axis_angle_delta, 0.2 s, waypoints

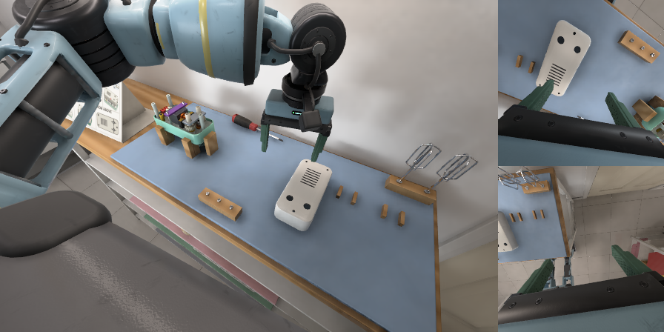R 417 -350 298, 0 0 -100, 0 -100 0, 110. L 500 83 140, 0 0 -100, -15 99 0, 98. Base. Head 25 48. Camera 186 33 428, 61 28 -74, 42 -91 0

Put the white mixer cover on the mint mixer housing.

right position: 0.0 0.0 0.0
left position: -0.6 -4.4 -2.8; rotation: 0.00 0.00 -1.00 11.5
base: 0.0 0.0 0.0
head: -0.1 0.0
